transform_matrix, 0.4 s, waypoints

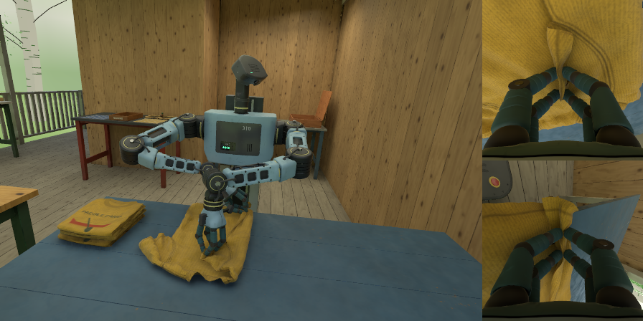R 244 55 30, 0 71 -71, 0 71 71, 0, tips 19 -7 131, 19 9 132, -19 8 133, -19 -8 132. L 531 -20 27, 14 0 -99, 57 82 8, 0, tips 20 5 131, 19 -10 131, -19 -10 132, -19 5 133. Base. Camera 1215 129 533, -95 -10 -29, -12 99 6
right matrix: -1.000 0.000 0.003 0.244 0.002 0.706 0.708 0.055 -0.002 0.708 -0.706 0.030; gripper: 0.000; thumb: 0.019 -0.007 0.131; index: 0.019 0.009 0.132; middle: -0.019 0.008 0.133; ring: -0.019 -0.008 0.132
left matrix: -0.814 0.565 0.137 0.531 0.570 0.821 -0.001 -0.020 -0.113 0.077 -0.991 0.027; gripper: 0.000; thumb: 0.020 0.005 0.131; index: 0.019 -0.010 0.131; middle: -0.019 -0.010 0.132; ring: -0.019 0.005 0.133
base: 0.000 0.000 0.000

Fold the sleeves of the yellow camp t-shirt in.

right thumb: 0.019 0.026 0.108; index: 0.019 -0.036 0.092; middle: -0.019 -0.038 0.091; ring: -0.019 0.036 0.093
left matrix: -0.855 0.501 0.134 0.533 0.505 0.863 -0.003 -0.013 -0.117 0.066 -0.991 0.044; thumb: 0.019 -0.028 0.108; index: 0.019 0.035 0.093; middle: -0.019 0.034 0.094; ring: -0.019 -0.041 0.089
